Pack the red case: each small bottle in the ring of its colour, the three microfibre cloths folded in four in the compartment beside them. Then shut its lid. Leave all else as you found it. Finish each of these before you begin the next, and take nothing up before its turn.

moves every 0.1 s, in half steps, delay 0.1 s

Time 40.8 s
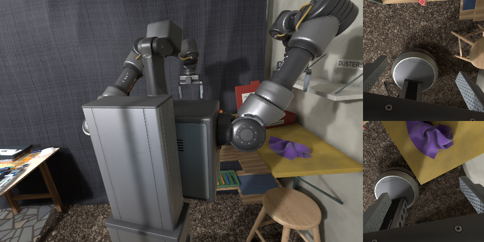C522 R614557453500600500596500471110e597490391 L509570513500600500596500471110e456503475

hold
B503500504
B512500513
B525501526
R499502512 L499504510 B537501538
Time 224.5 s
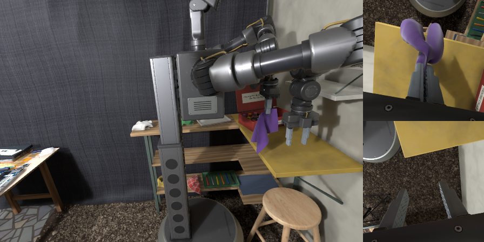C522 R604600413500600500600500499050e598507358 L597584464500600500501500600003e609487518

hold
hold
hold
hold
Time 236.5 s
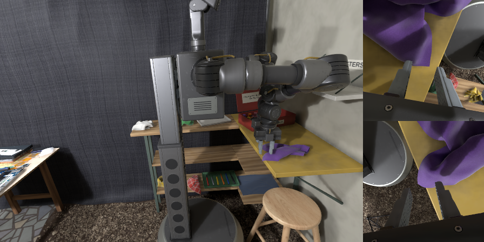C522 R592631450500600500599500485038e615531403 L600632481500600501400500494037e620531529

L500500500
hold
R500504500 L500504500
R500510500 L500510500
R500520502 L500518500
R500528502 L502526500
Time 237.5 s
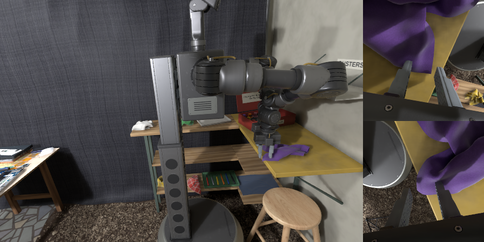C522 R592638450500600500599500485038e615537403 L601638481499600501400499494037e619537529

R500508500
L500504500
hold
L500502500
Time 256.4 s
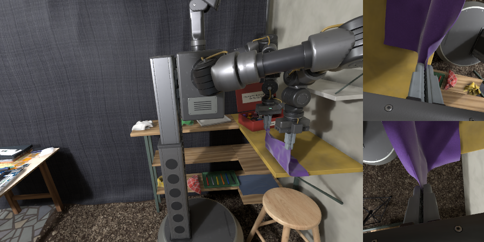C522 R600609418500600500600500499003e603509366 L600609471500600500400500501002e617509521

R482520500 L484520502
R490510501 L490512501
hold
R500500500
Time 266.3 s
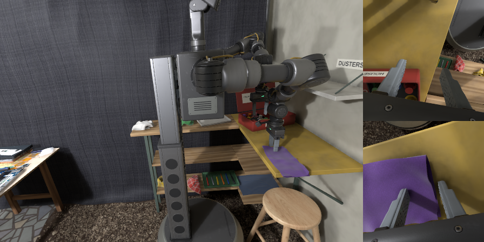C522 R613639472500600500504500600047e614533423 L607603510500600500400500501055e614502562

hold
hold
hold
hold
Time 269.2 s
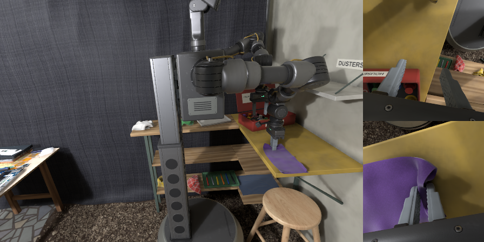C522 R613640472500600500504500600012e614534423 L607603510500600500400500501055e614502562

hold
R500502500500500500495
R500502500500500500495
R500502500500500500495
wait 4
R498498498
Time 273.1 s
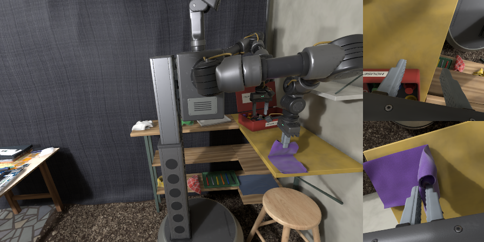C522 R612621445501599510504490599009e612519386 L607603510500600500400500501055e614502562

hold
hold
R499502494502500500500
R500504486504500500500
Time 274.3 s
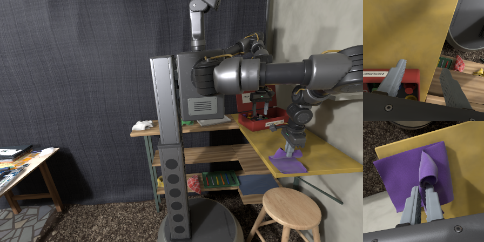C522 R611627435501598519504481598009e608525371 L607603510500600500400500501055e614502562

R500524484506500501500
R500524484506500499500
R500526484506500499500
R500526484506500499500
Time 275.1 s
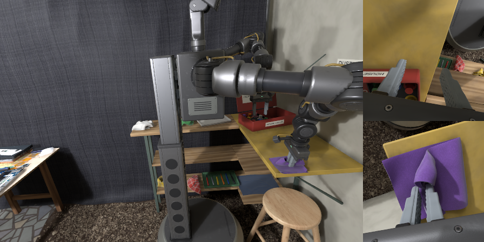C522 R611636429501597526504474596009e602533361 L607603510500600500400500501055e614502562

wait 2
R498498500500500500508
R498496498500500500513e502490502
R500496496
R500496496500500500520
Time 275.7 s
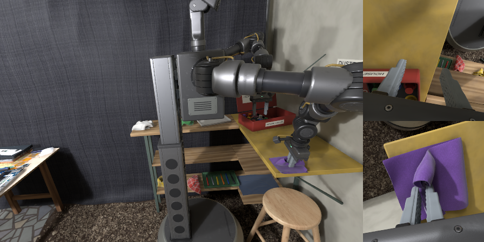C522 R611636429501597526504474596016e602533360 L607603510500600500400500501055e614502562

R500496496
R500494496500500500512
R501490494
R499486494502500500507
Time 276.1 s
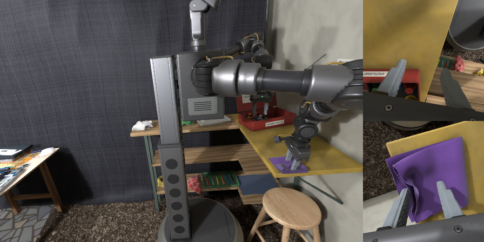C522 R611635428501597526504474596048e602532360 L607603510500600500400500501055e614502562

R499480492
R499474490504500498507
R499470490506500499500
R499470490506500501503
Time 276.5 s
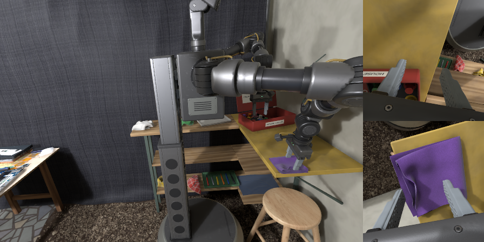C522 R611631426501596528504472596062e600530357 L607603510500600500400500501055e614502562

R499476494504500500500
R501484494
R500492498
hold
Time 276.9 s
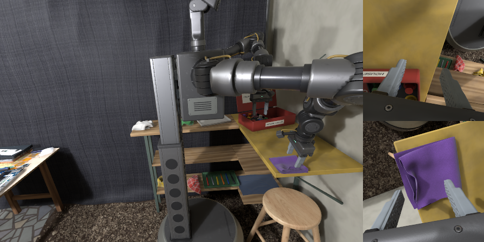C522 R611626425501595531504469595065e597527353 L607603510500600500400500501055e614502562

hold
hold
R498504500506500501503
R500510500514500500506
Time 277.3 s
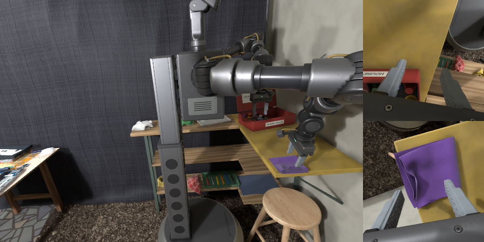C522 R611626425501595531504469595065e597526353 L607603510500600500400500501055e614502562

R500518498522498499500
R500522496526498499504
R498524496528498499500
R500522498530498500503
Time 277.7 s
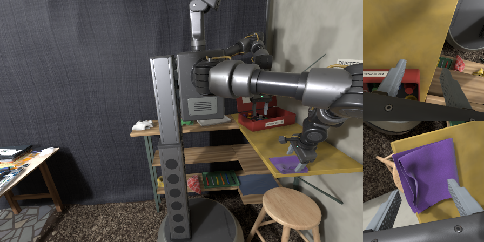C522 R611629424501589545503455589075e591532346 L607603510500600500400500501055e614502562

R500522498531498498500
R500522498531498498500
R498518496524498499500e478526485
R500514498518498500500e483520490
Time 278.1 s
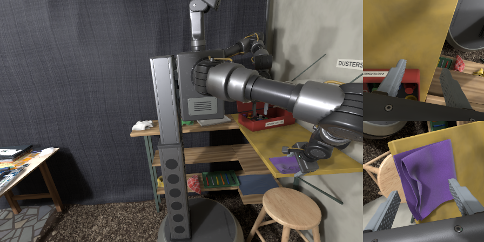C522 R611634424501578562501438578078e583541339 L607603510500600500400500501055e614502562

R500506500510500499500e491510495
R500502500504500498503
R500500500500500500500
hold
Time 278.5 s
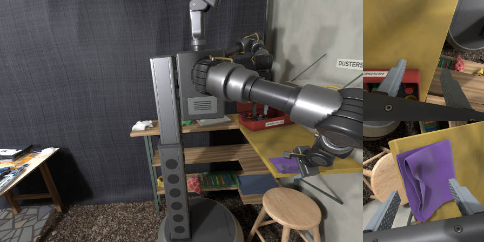C522 R611635424501574567500433574078e581543338 L607603510500600500400500501055e614502562

hold
hold
hold
R498504500
R500510500
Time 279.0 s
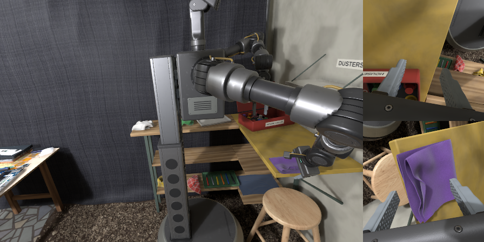C522 R611635424500574567501433574081e582543338 L607603510500600500400500501055e614502562

R500518500502500500500
R500524500504500498500
R500526498504500498500
R502528498504500500500
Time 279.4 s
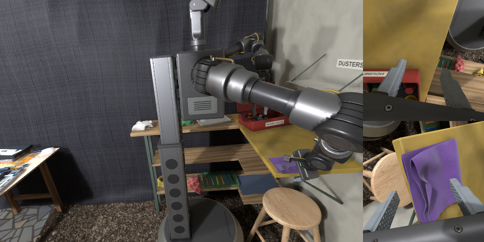C522 R611639424500573568500432573081e581546339 L607603510500600500400500501055e614502562

R502526498504500500500
R500526498504502500500
R500520496506502499500
R499514494510500499497
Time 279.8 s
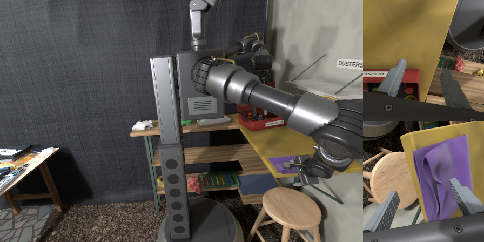C522 R612645423501571570501430571081e581550340 L608603510500600500400500501055e614502562

R501508488514500500500
R500504486514500500500
R500502484514500500500
R500502484516500500500
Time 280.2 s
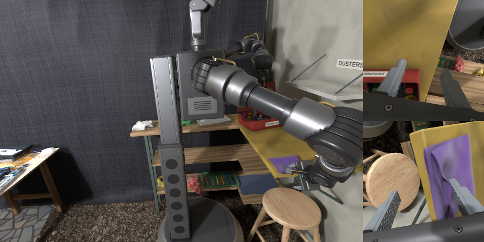C522 R612646421501564577501423564078e579553339 L607603510500600500400500501055e614502562

R500502486516500500500
R500502486516500500500
R499500488512500499500
R499502490508500499500
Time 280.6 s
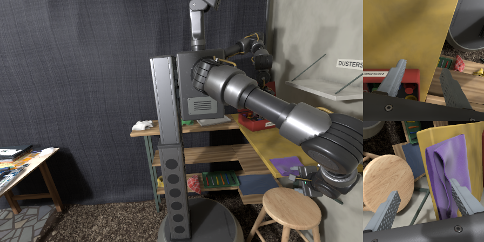C522 R612647418500555583501417555078e576556338 L607603510500600500400500501055e614502562

hold
R500500498502500500500
hold
hold
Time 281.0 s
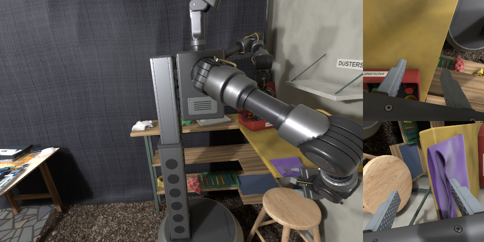C522 R612647417500553585500415553078e575558337 L607603510500600500400500501055e614502562

hold
R500494504500500500486
R499490506500500500473
R499486506
R499486506500500500465
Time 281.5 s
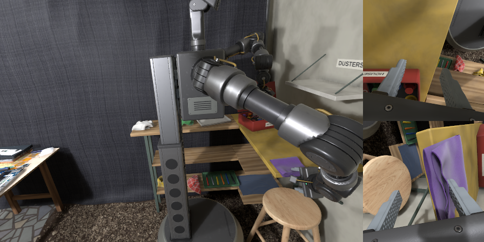C522 R612646417500553585500415553065e575557337 L607603510500600500400500501055e614502562

R501486508
R499490506498500500480
R499492506
R500496502498502502486
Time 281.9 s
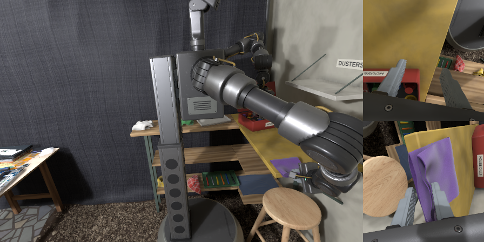C522 R612642419501552585500415552026e575556336 L607603510500600500400500501055e614502562

R500492504
R500494502498500502493
R500494504498500500493
R500496502
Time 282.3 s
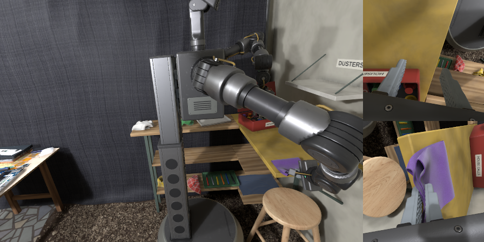C522 R612639420501552585500415552007e574554336 L607603510500600500400500501055e614502562

hold
hold
hold
R500494504492500501500
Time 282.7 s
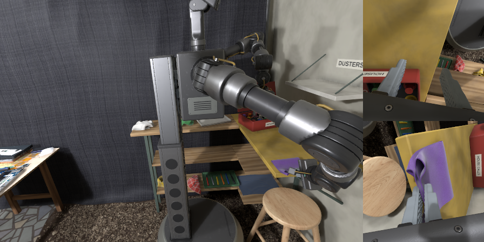C522 R612639421501553585500415553006e574554335 L607603510500600500400500501055e614502562

R499486508484500502500
R499474512474500501500e520456500
R498468514468500500500e530442506
R498462516464498500500e535442512
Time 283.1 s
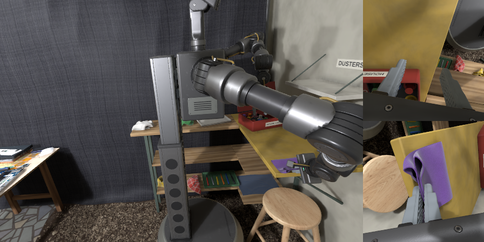C522 R612636422501563577501423563005e576549335 L607603510500600500400500501055e614502562

R498462514464498502500e536448518
R498462516464500502500e543446527
R496464516464502502500
R494466515466506502500
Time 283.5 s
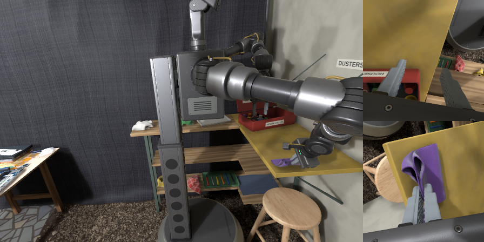C522 R611628425501581559501441581005e583538338 L607603510500600500400500501055e614502562

R494468515469514504500
R492474515475520507500
R492478515477524509500
R492478517477526509500
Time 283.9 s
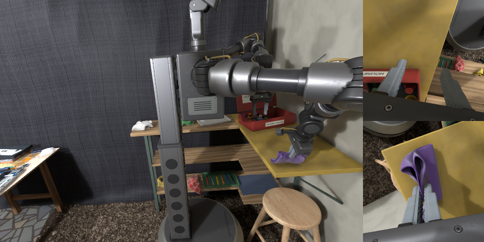C522 R610622428503591542512458590005e592529346 L607603510500600500400500501055e614502562

R492476517477528507500
R488476519477528507500
R488476519477526507500
R490476519475526507500
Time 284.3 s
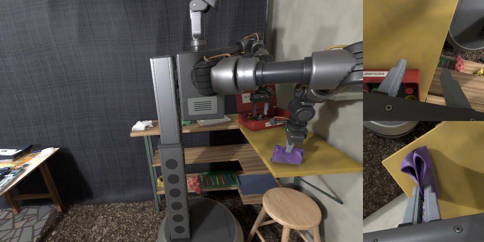C522 R608617432504597526532474591005e600521358 L607603510500600500400500501055e614502562

R488478517475528507500
R488478517477528507500
R488476517477526507500
R490480513481522508500
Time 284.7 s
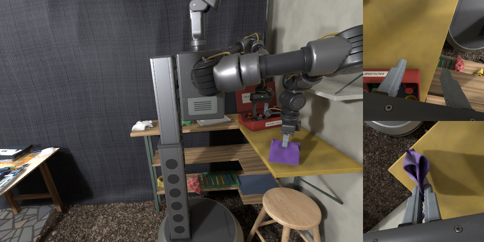C522 R606613435503600509550491586005e608513375 L608603510500600500400500501055e614502562

R493486509485516504500e512472554
R496494503494510503500
R498496502
R498500500
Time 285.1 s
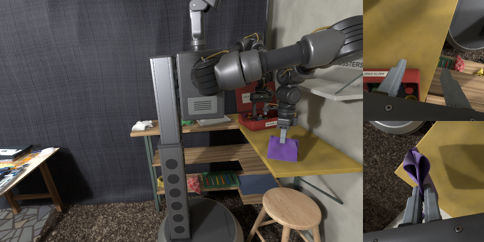C522 R604610437500600500559500581005e611508386 L607603510500600500400500501055e614502562

hold
hold
hold
hold
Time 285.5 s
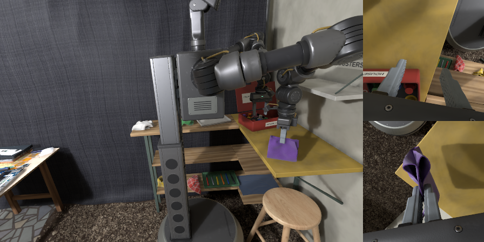C522 R604610437500600500559500581005e611508386 L607603510500600500400500501055e614502562

hold
hold
hold
hold
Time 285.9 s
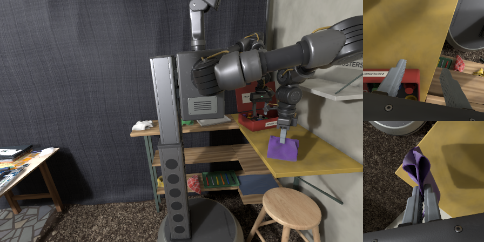C522 R604610437500600500558500581005e611508386 L607603510500600500400500501055e614502562

hold
hold
hold
hold
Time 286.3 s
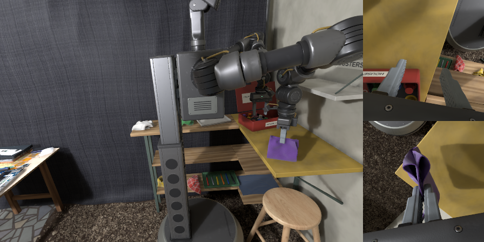C522 R604610437500600500558500581005e611508386 L607603510500600500400500501055e614502562

hold
hold
hold
R500500500500506500500 L499500494500494500500
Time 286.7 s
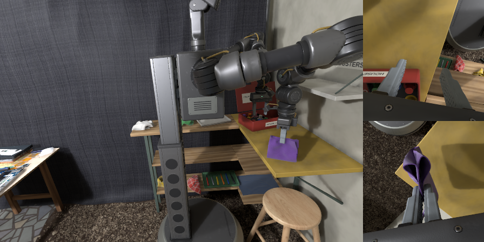C522 R604610437500600500558500581005e611508386 L607603510500600500400500501055e614502562

R498500502500512500500 L499500488500486500496
R498498502500522500500 L500500480500476500500
R498498504500528500500 L501500474500468500497
R498498504500532500500 L501500472500462500500
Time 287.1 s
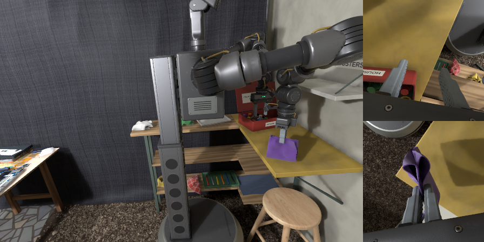C522 R604610437500600500567500574005e611508386 L607603507500600500401500489048e615502560

R496500503500532500500 L501498472500462500497e504496470
R496498503500532500500 L501498472500464500500
R498498504500532500500 L502498470500464500500
R498498504500530500500 L501500472500464500500
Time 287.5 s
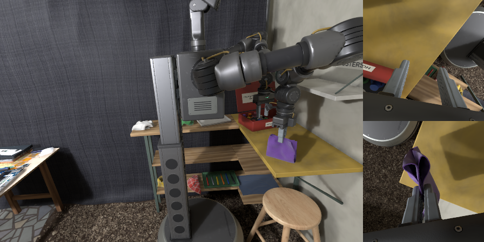C522 R603610438500600500582500557005e611509386 L608603501499600500407500463045e616502554

R498500504500530500500 L501500472500464500495
R498500504500532500500 L501500472500464500500
R498498504500532500500e501494506 L499500472500464500497
R496498503500532500500 L499500472500464500500
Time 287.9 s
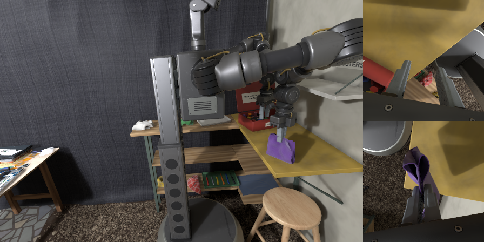C522 R603610439500600500593500538005e611509387 L608603496499600500420500441037e617503549

R498498504500530500500 L501500472500464500500
R498500502500524502500 L501500478500470500500
R498498502500518500500 L500500482498478500500
R498500502500510500500
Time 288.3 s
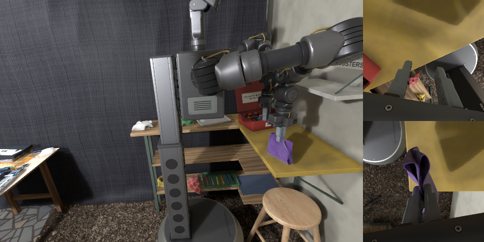C522 R602610439500600500598500519005e611508388 L608603491499600500435500424037e617504544

hold
R500500500
hold
hold
hold
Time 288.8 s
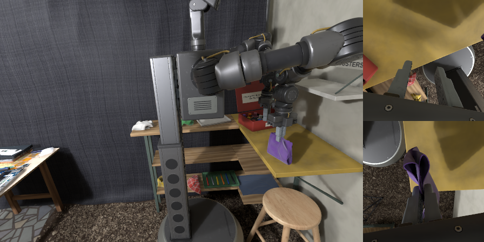C522 R602610439500600500599500517005e611509388 L608603490499600499437499422037e618505543

R500498500 L500498500
R500490500 L500490500e497484494
R500476500e500474502 L500476500e499470494
R500460500e500458502 L500460500e498456496
R500446500e500446502 L500448500e498450500
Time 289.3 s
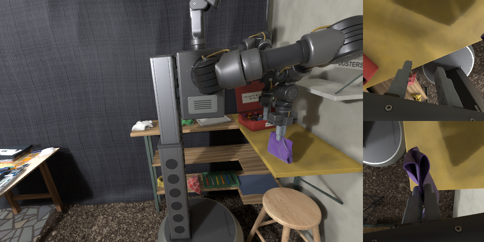C522 R602607439500600500599500517005e611506388 L608601490499600499437499422037e617501543

R498440502e498442500 L500440502e498444500
R498442502e498444500 L498442502e498446500
R498450500e500450500 L498448500e500450498
R500454498e500454500 L500454500e500454498
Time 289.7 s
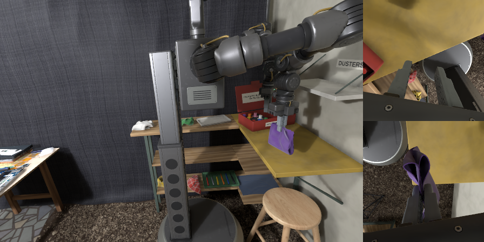C522 R602596439500600500599500517005e611495388 L608589490499600499437499422037e617490543

R500458498e502458500 L502458500e502458496
R500468500e504468502 L500470500e502468496
hold
hold
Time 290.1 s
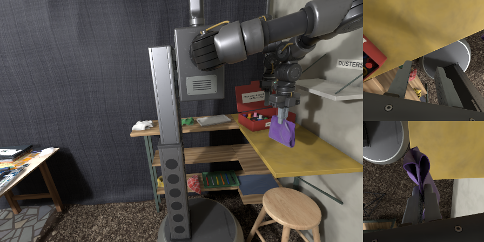C522 R602587439500600500599500517005e611486388 L608581490499600499437499422037e617481543

hold
L502496500
hold
hold
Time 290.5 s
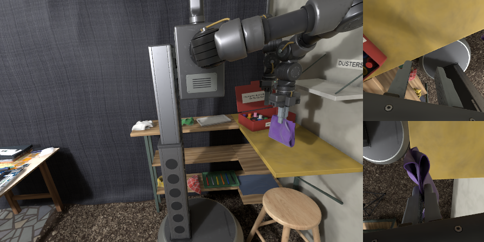C522 R602587439500600500599500517005e611486388 L608581490499600499437499422037e617481543

hold
B500500505
B500500515
B500500526
